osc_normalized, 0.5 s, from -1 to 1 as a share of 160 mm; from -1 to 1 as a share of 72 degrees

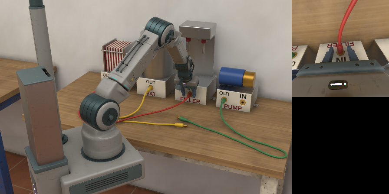R 647 323 57, 33 26 -91, -62 79 0, 44. Base. Camera -342 -1185 898, 40 81 -43, 89 -46 -3

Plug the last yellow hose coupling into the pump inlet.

[-0.214, -0.165, 0.292, 0.001, -0.007, -0.165, 0.20, -0.002, 0.000, -0.001]
